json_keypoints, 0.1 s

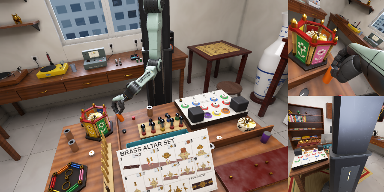R 401 -290 115, 7 -14 -99, -56 -82 8, 16, tips 24 45 146, 30 77 148, 7 83 152, -13 49 73. Base. Camera 1236 15 818, -82 -11 -56, -6 99 -10
{"arm": {"points": [392.3, -272.9, 233.6, 410.9, -275.7, 113.7, 390.8, -304.9, 116.6], "thumb": [23.6, 45.3, 145.5], "index": [30.2, 76.8, 147.7], "middle": [6.9, 83.2, 151.8], "ring": [-13.4, 48.9, 72.9]}, "base": [0.0, 0.0, 0.000]}

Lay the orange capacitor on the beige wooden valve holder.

{"arm": {"points": [390.7, -274.0, 287.8, 405.7, -281.4, 168.5, 393.6, -299.1, 170.1], "thumb": [21.1, 52.7, 143.6], "index": [30.2, 77.3, 148.2], "middle": [7.9, 66.2, 145.3], "ring": [-13.4, 49.9, 69.9]}, "base": [-0.2, 0.0, 0.000]}
